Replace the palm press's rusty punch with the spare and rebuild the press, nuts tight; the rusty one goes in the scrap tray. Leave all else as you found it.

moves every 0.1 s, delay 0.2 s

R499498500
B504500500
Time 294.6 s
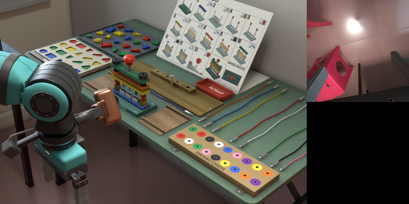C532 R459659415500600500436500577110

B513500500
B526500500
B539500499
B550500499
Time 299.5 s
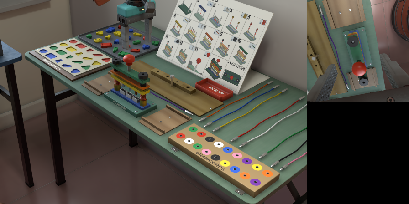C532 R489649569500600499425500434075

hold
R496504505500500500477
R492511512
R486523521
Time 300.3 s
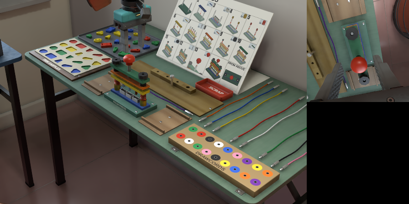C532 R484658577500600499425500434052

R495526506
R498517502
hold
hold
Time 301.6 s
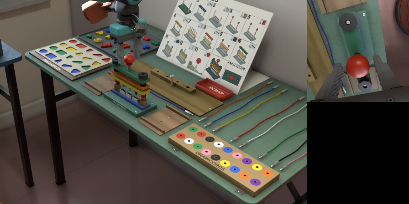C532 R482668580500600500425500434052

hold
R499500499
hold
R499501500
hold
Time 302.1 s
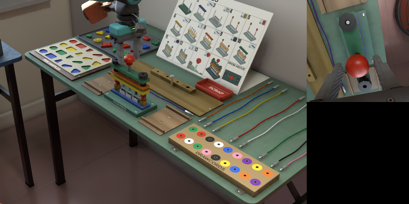C532 R482668580500600500425500434052

hold
hold
hold
R500498499500500500472
hold
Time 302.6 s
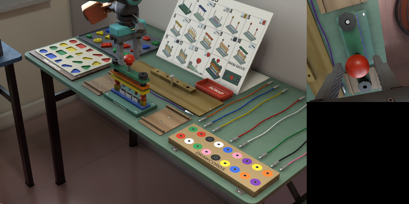C532 R482668580500600500425500434052

hold
R499499499
R499493499
R499484499
R500471499
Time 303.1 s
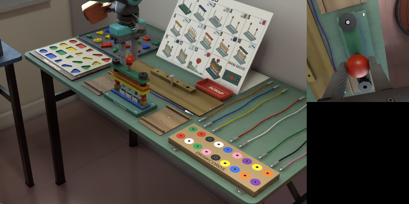C532 R482668580500600500425500434036

R500460500
R511463504
R530477511
R548497517
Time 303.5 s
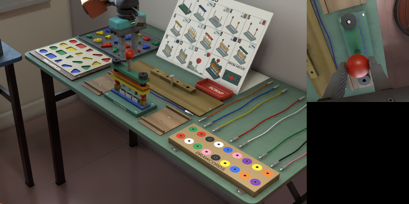C532 R482659580500600500425500434036

R559513521
R561520521
R560522521
R560523522
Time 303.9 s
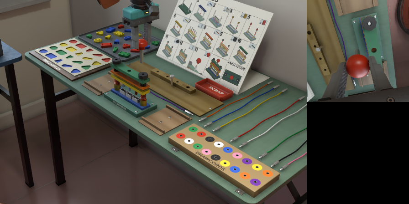C532 R497658586499600499425499434036

R560523522
R557525521
R552528519
R542532515
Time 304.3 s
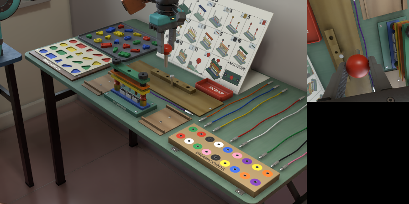C532 R517666594499600499425499434036

R529536510
R516536506
R507533502
R502525500
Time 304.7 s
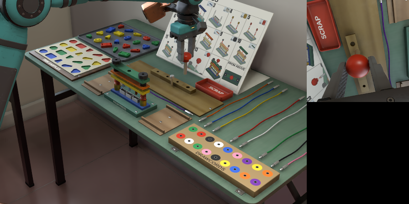C532 R531677599500600499425499434036

hold
R499505500
hold
hold
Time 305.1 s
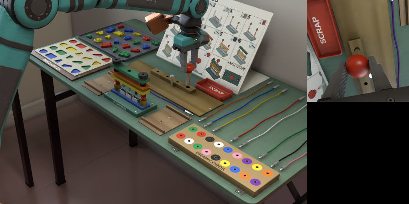C532 R532686599500600500425500434036

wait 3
R500499500
R500501500
R500504500
R499506500
R499506499
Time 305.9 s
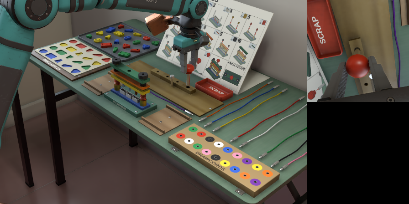C532 R532686599500600500425500434036

R499505499
R499505499
R499505500
R499505500
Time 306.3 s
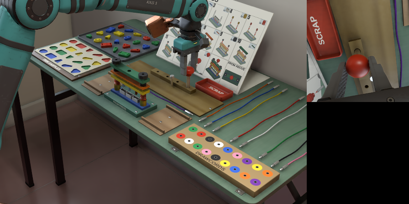C532 R532689599500600500425500434036

R499505500
hold
hold
hold
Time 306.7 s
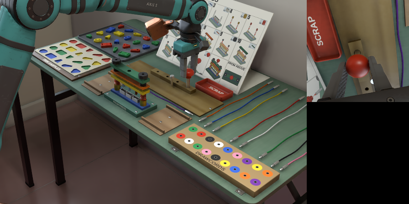C532 R532691599500600500425500434036

hold
R500499500500500500514
hold
hold
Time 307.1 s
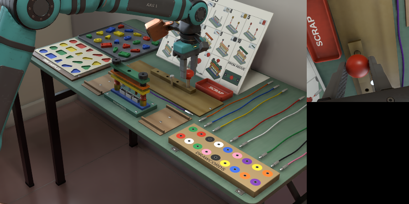C532 R532691599500600500425500434049

R499499499
R499494499
R499484499
R498470499
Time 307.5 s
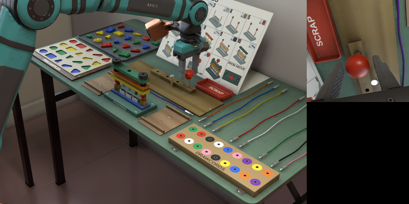C532 R532691599500600499425500434050

R496454497500499500500
R491451493500507500500
R485459488500523500500
R479474483500541500490
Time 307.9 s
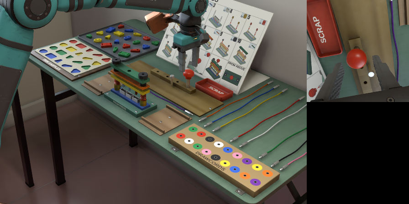C532 R531679598500600500424500435050

R475485480500555500500
R472490478501563499500
R469492476501566499500
R467493474500567499500
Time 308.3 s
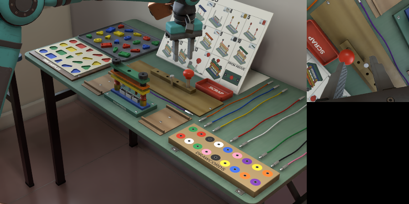C532 R524672593500600499402500482040

R467493473500567500500
R467493473500567500500
R467493473500567500500
R466493473500566499500
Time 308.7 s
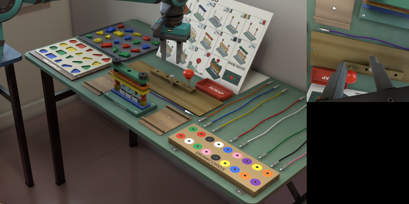C532 R514671584500600500417500556040

R466493473500566499500
R467493474500566499500
R467494474500567500500
R470498476500561500500
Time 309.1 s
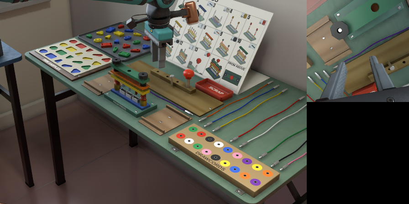C532 R503669575500600500478500598040

R475507480500549500500
R483515486499533500500
R491522493499518500500
R496520497
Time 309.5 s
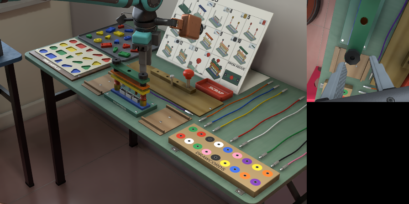C532 R494670568500600500538500593040

R498514499
R499505499
hold
hold
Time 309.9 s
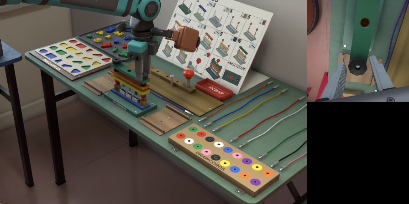C532 R493676568500600500544500590040

R500499499500499500500
R500499499500498500475
hold
hold
hold
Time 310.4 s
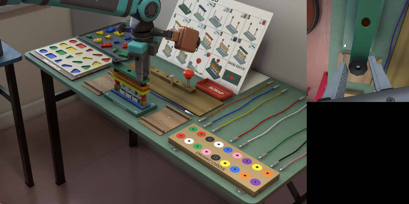C532 R494676568500600500543500590028

R499499499500496500500
R499499499500479500500
R499498499500458500500
R499498499500441500500
R499498499500434500500
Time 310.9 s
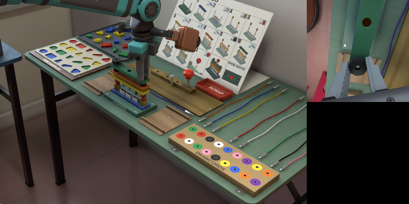C532 R494676568500600500533500595028

R499498499500433500500
R499498499500433500500
R499498499500433500500
R499498499500432500500
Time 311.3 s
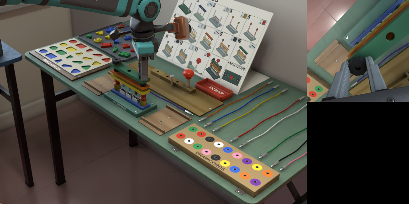C532 R494676568500600500461500592028

R499498499499432500500
R499498499499432500500
R499498499499433500500
R499498499499433500500
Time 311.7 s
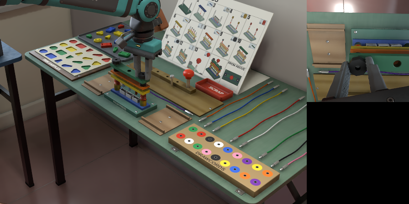C532 R494676568500600500408500539028

R499498499499433500500
R499498499499433500500
R499498499499433500500
R499498499499433500500
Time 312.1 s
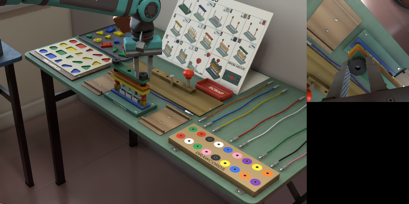C532 R494676568500600500407500464028

R499498499499433500500
R499498499499433500500
R499498499499433500500
R499498499499436500500
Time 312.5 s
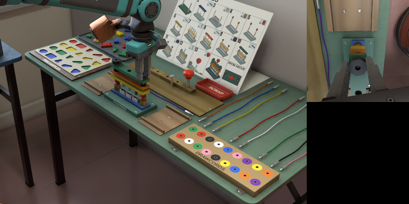C532 R494676568500600501458500409028

R499498499499452499500
R499498499499471499510
R499499499499488499508
hold
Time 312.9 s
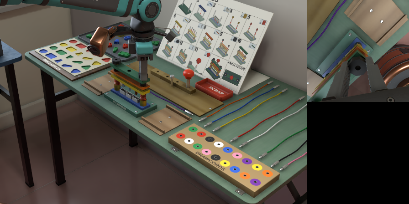C532 R494676568500600500523501403028

hold
R499499500500504500500
R499498499500522500500
R499498499500543500500
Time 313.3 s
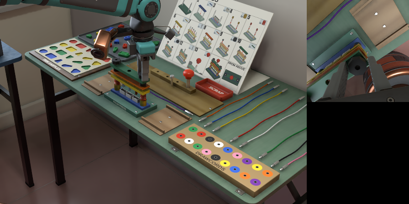C532 R494676568500600500529500404036

R500499499500560500500
R500499500501567500500
R500499500501569500500
R499499500501569499500
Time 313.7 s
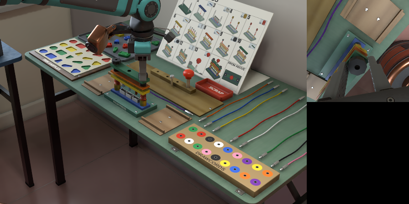C532 R494676568500600499483499402036

R499499499500569499500
R499499499500569499500
R499498499501569500500
R499498500501569500500
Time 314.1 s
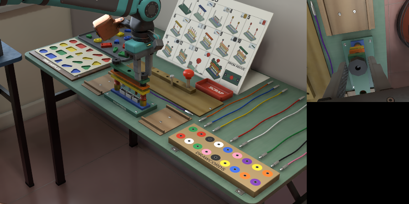C532 R494676568500600499418500443036

R499499500501569499500
R499499500500569499500
R499499499500569499500
R499498499501569499500
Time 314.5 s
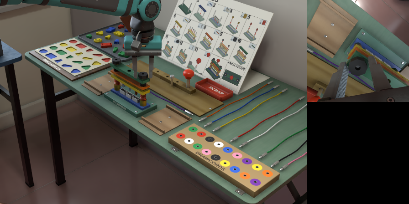C532 R494676568500600500402500518036

R499499499501569499500
R499499500500569499500
R499499500500568500500
R500499500500568500500
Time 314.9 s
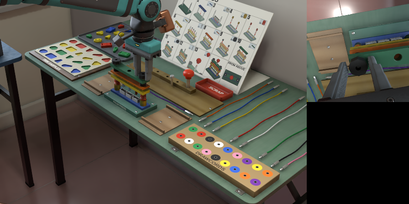C532 R494676567500600500444500583036

R500499499500568499500
R499499499500569499500
R499499500500569499500
R499498500500569500500
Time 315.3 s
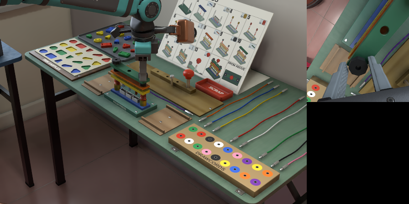C532 R494676567500600500518500598036

R500498500500569500500
R500499500500569500500
R499499499500569500500
R499499499500569500500
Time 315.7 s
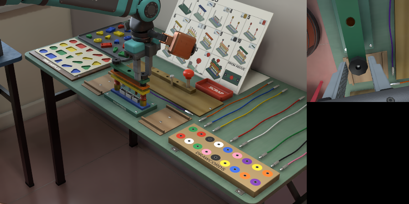C532 R494676568500600500583500556036

R499499499500569500500
R499499500500565501500
R499499500500547501500
hold
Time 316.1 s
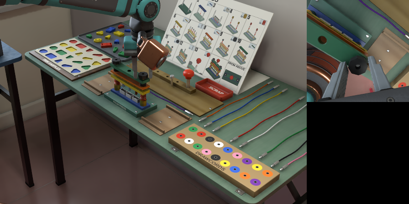C532 R494676567501600500598499480036

hold
hold
hold
R499499500500500500479
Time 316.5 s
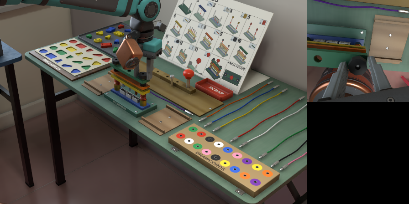C532 R494676568500600500587500451036

hold
hold
hold
R500499499500496500500
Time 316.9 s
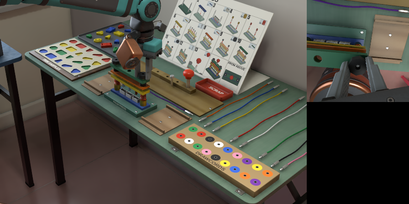C532 R494676568500600500587500451028

R500499499500478500500
R500499499500457500500
R499499500500440500500
R499499500500434500500
R499499500500432500500
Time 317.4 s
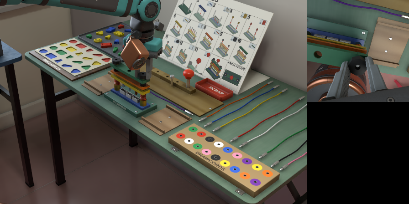C532 R494676568500600500597500477028

R499499500500432500500
R499499500500432500500
R499499499500432500500
R499499499500431500500
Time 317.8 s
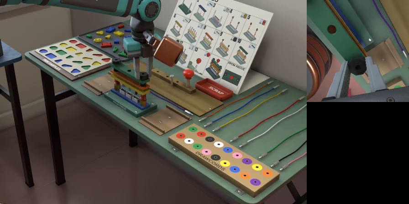C532 R494676568500600500586500552028

R499499499500431500500
R499499499499431500500
R498499499499432500500
R498499499499432500500
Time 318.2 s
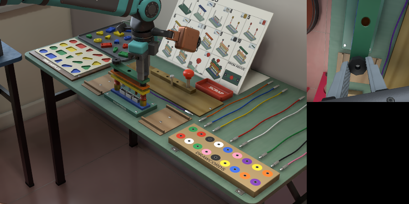C532 R494676568500600500524500597028

R498499499499432500500
R498499499499431500500
R499499499499431500500
R499499498499431500500
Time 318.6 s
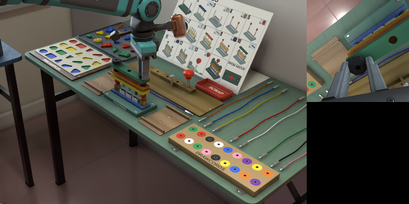C532 R494675568500600500449500586028

R499499498500432500500
R499499498500432500500
R499499498500432500500
R499499498500431500500
